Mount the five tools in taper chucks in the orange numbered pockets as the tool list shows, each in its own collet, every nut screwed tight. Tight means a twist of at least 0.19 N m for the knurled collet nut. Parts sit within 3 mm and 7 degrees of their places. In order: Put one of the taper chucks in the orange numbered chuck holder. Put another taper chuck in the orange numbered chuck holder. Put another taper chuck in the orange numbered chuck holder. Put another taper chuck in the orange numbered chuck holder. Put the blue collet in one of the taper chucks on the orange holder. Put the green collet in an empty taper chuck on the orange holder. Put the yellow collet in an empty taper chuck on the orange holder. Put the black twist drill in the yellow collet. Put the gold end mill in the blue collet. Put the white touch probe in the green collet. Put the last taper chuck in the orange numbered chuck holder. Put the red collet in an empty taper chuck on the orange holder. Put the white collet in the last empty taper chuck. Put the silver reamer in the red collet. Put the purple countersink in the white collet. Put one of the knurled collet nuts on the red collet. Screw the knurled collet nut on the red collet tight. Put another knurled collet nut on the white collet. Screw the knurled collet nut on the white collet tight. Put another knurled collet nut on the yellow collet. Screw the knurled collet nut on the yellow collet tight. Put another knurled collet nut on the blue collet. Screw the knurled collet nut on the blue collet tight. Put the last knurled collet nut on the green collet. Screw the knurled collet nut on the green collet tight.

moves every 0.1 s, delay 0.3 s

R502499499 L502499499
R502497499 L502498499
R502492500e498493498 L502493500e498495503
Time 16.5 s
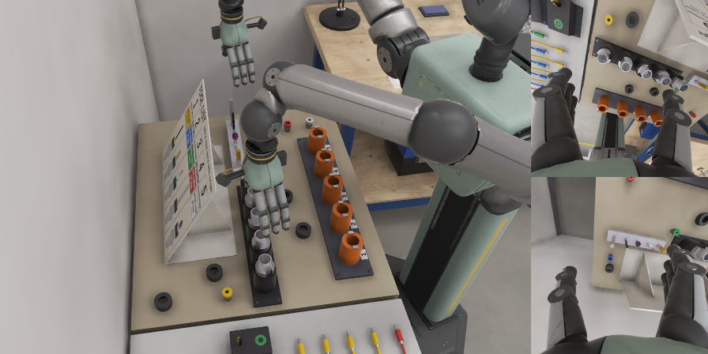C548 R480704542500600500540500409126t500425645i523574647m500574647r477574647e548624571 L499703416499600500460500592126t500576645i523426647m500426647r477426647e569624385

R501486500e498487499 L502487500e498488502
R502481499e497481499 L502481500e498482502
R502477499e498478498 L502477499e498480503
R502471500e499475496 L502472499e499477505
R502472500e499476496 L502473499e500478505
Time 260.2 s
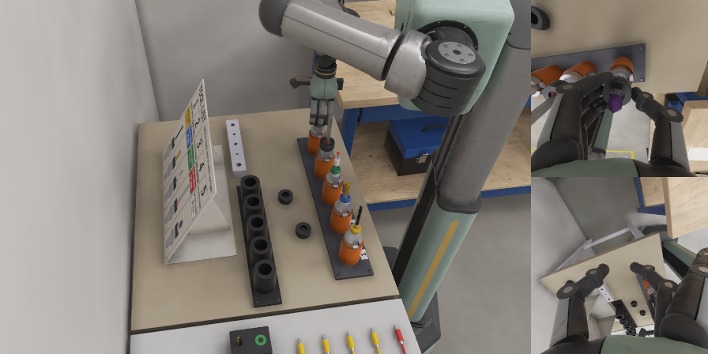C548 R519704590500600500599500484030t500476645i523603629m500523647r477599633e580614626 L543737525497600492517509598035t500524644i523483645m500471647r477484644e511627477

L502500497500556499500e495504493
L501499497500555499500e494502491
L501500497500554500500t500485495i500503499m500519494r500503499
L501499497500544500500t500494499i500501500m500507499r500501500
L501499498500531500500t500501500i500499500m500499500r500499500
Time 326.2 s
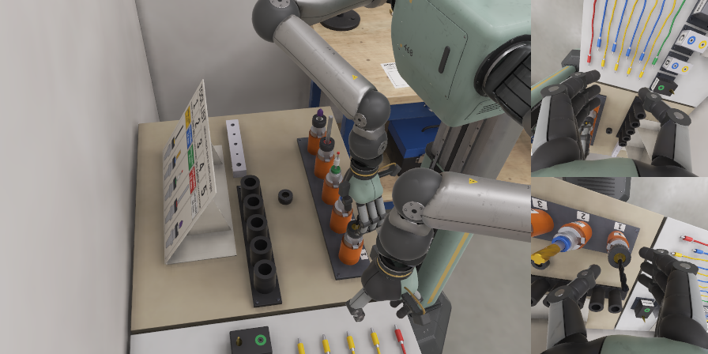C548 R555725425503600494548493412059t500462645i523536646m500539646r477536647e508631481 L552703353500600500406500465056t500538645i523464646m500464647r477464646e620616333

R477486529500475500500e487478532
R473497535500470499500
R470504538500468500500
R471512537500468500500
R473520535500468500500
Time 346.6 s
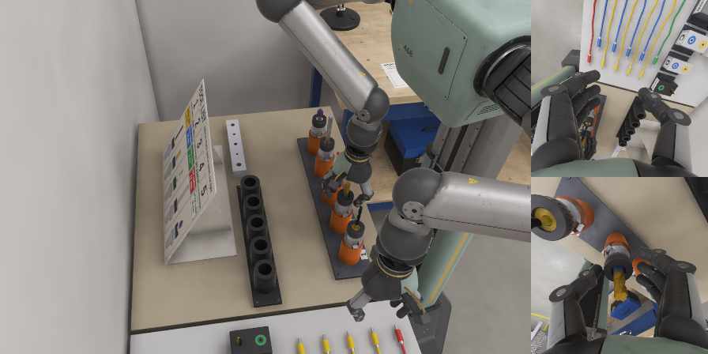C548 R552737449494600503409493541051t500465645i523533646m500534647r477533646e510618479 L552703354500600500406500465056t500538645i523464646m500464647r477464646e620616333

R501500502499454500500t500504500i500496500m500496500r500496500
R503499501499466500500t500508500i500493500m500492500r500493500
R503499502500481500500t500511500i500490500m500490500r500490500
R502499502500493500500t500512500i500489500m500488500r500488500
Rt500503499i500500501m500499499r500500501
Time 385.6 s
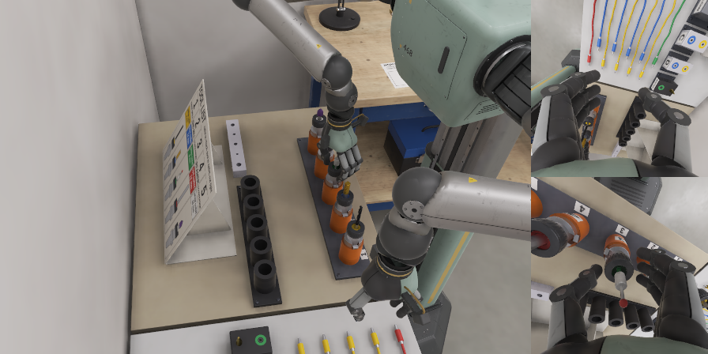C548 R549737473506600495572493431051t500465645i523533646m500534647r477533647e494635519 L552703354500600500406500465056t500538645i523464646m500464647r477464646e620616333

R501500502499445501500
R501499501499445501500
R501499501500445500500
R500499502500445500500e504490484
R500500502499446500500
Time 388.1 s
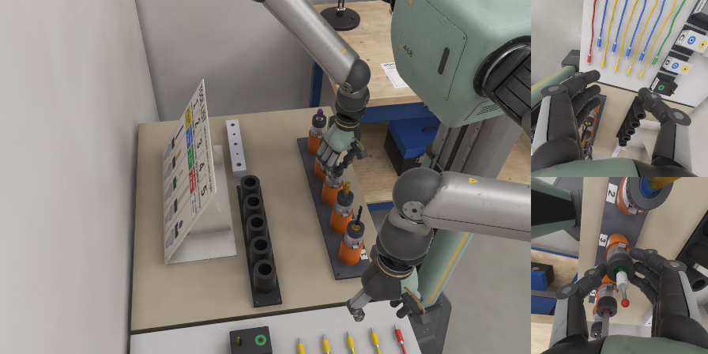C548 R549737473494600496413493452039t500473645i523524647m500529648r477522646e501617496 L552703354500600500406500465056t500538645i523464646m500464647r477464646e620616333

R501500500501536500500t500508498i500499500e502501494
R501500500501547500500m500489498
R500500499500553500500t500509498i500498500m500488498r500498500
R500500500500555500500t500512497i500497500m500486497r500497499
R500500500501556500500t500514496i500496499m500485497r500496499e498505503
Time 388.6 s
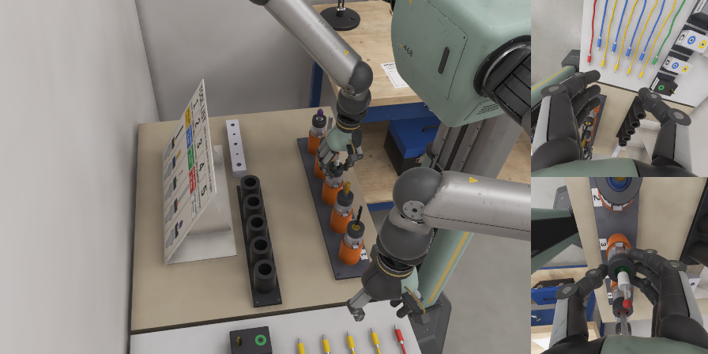C548 R549737473493600499401493491037t500475644i523521646m500529647r477520646e501618495 L552703354500600500406500465056t500538645i523464646m500464647r477464646e620616333

R499500500501556500500t500516494m500484496r500495498
R499500501501556500500t500518493i500496498m500482495r500495498
R499500501501555500500t500520492i500495498m500481495r500494498
R499500502500555500500m500480495e494506514
R499499502500555500500t500520493m500479495
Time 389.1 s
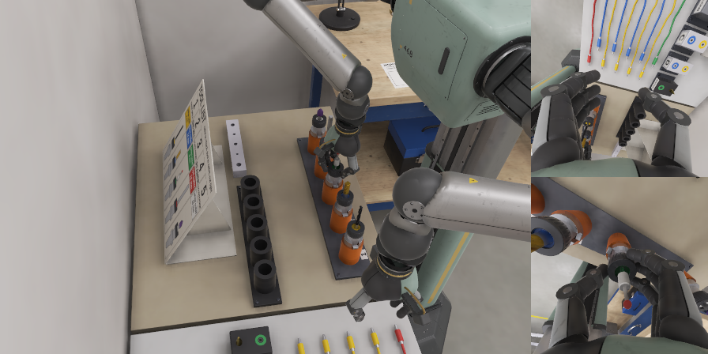C548 R549737472496600506442493581036t500476644i523519645m500529647r477518645e501621495 L552703353500600500406500465056t500538645i523464646m500464647r477464646e620616333

R499499502501555500500
R499500502501555500500
R500500503501555500500e495507517
R500499503501555500500
R501499503501555500500
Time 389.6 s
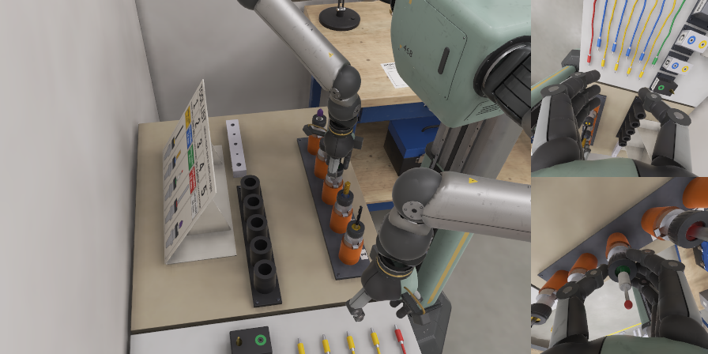C548 R548737472503600507542493591035t500477644i523518644m500530647r477517645e497626504 L552703354500600500406500465056t500538645i523464646m500464647r477464646e620616333

R501500503501554500500
R502500503500554500500
R502499503500555500500e498507514 Le498499500
R503499502501556500500
R503500502501555500500
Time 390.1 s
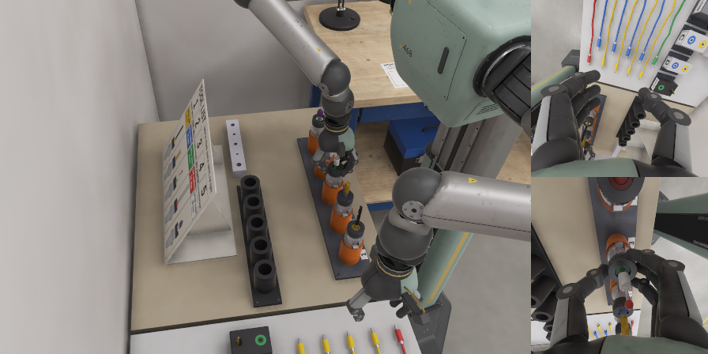C548 R547738473507600501599493510035t500477644i523518644m500530647r477517645e494631514 L552703354500600500406500465056t500538645i523464646m500464647r477464646e620616333

R503500502500555500500e498508508
R503499502500555500500
R503499501500555500500
R503500500500555499500t500518493i500496499m500481494r500496499e501505496
R502500500500546500500t500508498i500498500m500491498r500498500
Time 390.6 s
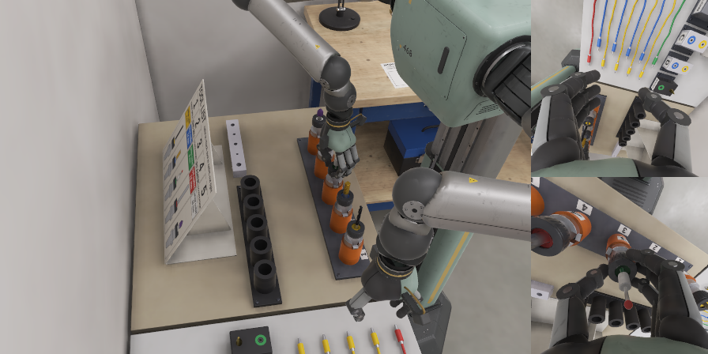C548 R548738474504600495558493419035t500477644i523518644m500530647r477517645e494635520 L552703354500600500406500465056t500538645i523464646m500464647r477464646e620616333

R502499500500533500500t500499500i500501500m500500501r500501500
R501499500500519500500m500501500
Ri500501500r500501500
Rt500500499i500502500m500501500r500501500
R501500501t500499500i500503500m500502500r500503500
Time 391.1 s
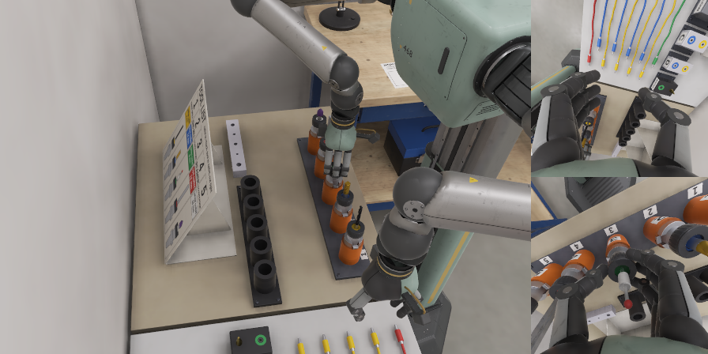C548 R549737474499600493480493402038t500475645i523518645m500530648r477517645e494638517 L552703354500600500406500465056t500538645i523464646m500464647r477464646e620616333

Rt500495500i500509501m500505500r500508501
Rt500490500i500512501m500507499r500513501
Rt500490500i500511501m500505499r500512501
R500499501500494500500t500494500i500507501m500501499
R500499499500482500500i500504501r500505501
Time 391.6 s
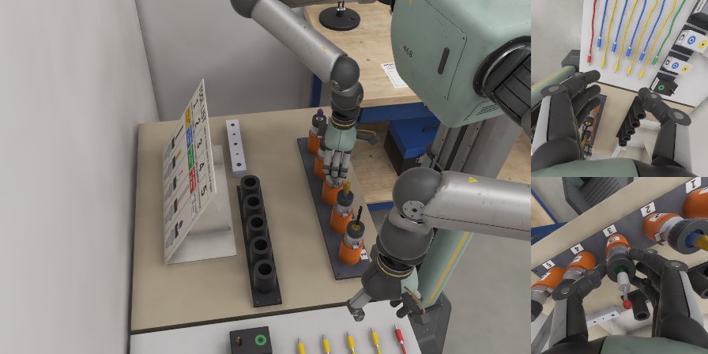C548 R549738474499600493477493403044t500472645i523524645m500533648r477522645e494638517 L552703354500600500406500465056t500538645i523464646m500464647r477464646e620616333

R500499498500469500500m500497500
R500499500499456500500e500493506
R500499501499448500500
R500499502499445500500
R501499501499445500500
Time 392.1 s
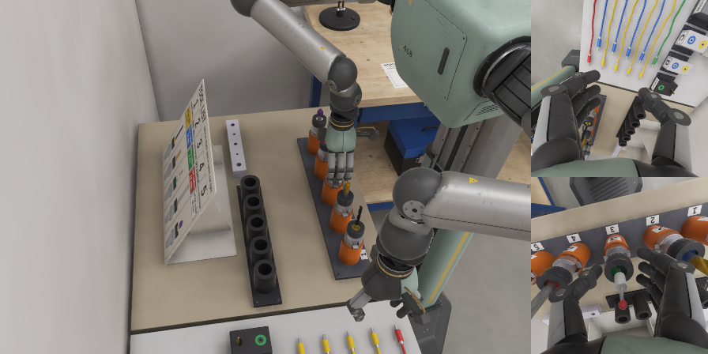C548 R549737473501600493512493401053t500465645i523533647m500535647r477533647e494638517 L552703354500600500406500465056t500538645i523464646m500464647r477464646e620616333

R501499501499444500500e500491495 Le498498500
R501500501499445500500
R501500501499445500500
R501500502499445500500e502492487
R500499502499446501500
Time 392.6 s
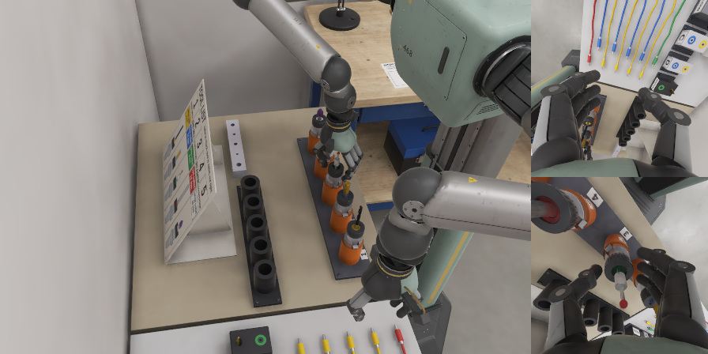C548 R548737473507600497592493460051t500465645i523533647m500534647r477533647e494634518 L552703354500600500406500465056t500538645i523464646m500464647r477464646e620616333

R500499501499446500500
R501500501500445500500e504490482
R501500502499445500500
R501499501499445500500
R501499501499445500500e506491483
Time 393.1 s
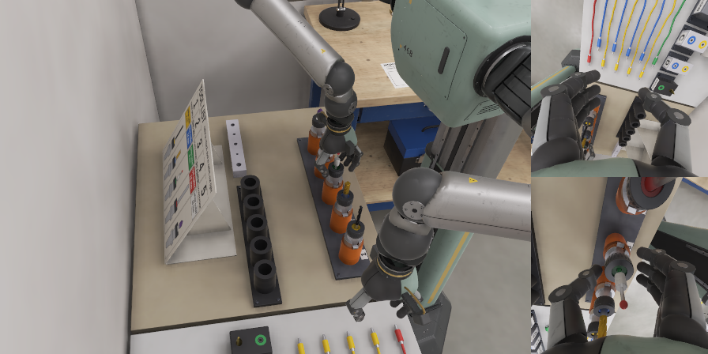C548 R548737473505600505574492567051t500465645i523533647m500534647r477533647e496628509 L552703354500600500406500465056t500538645i523464646m500464647r477464646e620616333

R500499502499445500500
R500500502499445500500
R501500501499445500500e506491486
R501499501499445500500
R501499501499445500500
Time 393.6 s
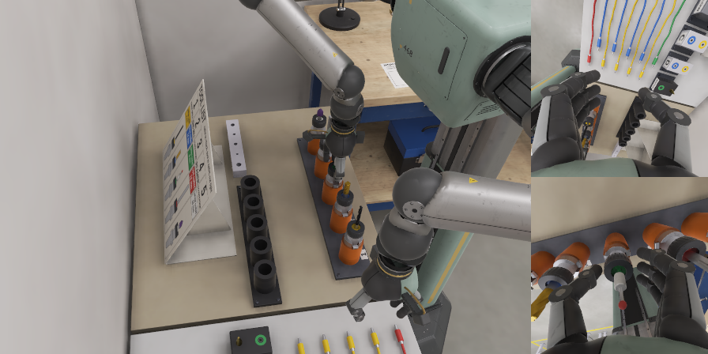C548 R548737473499600507489493599051t500465645i523533647m500534647r477533647e498624501 L552703353500600500406500465056t500538645i523464646m500464647r477464646e620616333

R501500502499445500500
R501500502499445500500
R501499501499446500500e502491498
R501499501499445500500
R501500502499451500500t500503500i500497500m500497500r500497500
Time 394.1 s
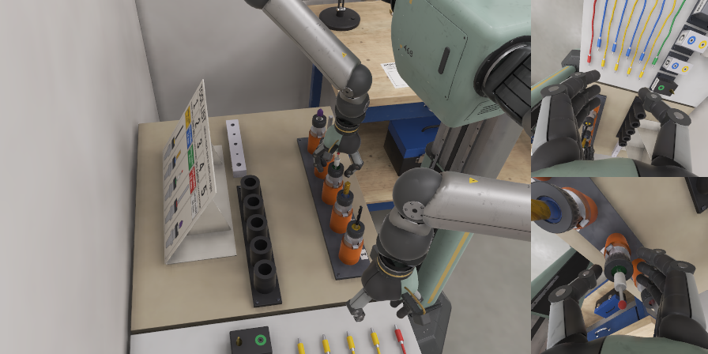C548 R548737473494600503408493539051t500465645i523533647m500534647r477533647e500620496 L552703353500600500406500465056t500538645i523464646m500464647r477464646e620615333

R502500502499463500500t500506500i500493500m500493500r500493500
R502499502499477500500t500510500i500490500m500490500r500490500
R502499502500490500500t500512500i500489500m500488500r500488500
Rt500512500i500490500m500496500r500493500
Rt500499500i500495500m500500499r500494500
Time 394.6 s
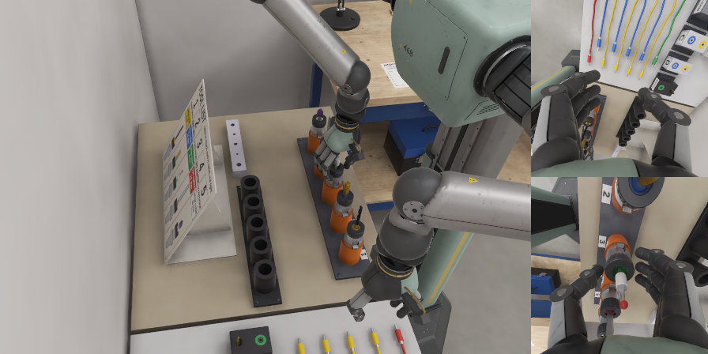C548 R548737473493600497411493456045t500468645i523529647m500530647r477530647e501618496 L552703354500600500406500465056t500538645i523464646m500464647r477464646e620615333

Rt500503499i500499500m500495499r500498500
R501501501500506500500t500511496i500497498m500489497r500495498
R501501501500518500500t500521493i500493497m500485497r500492497
R502501501500532500500t500523491i500491496m500483495r500490496
R501500500500545500500m500482495e502503495
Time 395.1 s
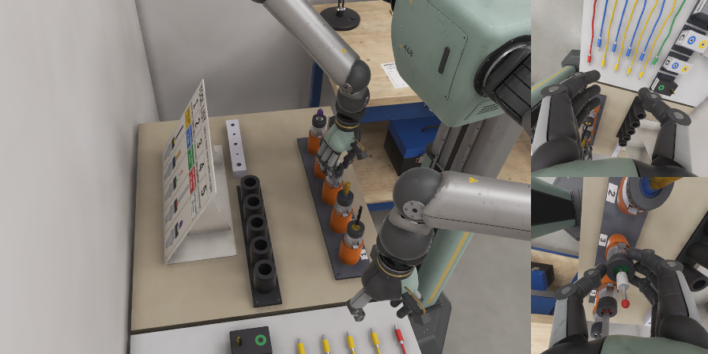C548 R549737473494600497412493453039t500473645i523520647m500529647r477520647e501618496 L552703354500600500406500465056t500538645i523464646m500464647r477464646e620615333

R500500500501552500500i500493498m500481495
R500500499501555500500t500521492i500493498
R500500500500556500500r500494498
R499500500500556500500
R499500501501556500500e496505508
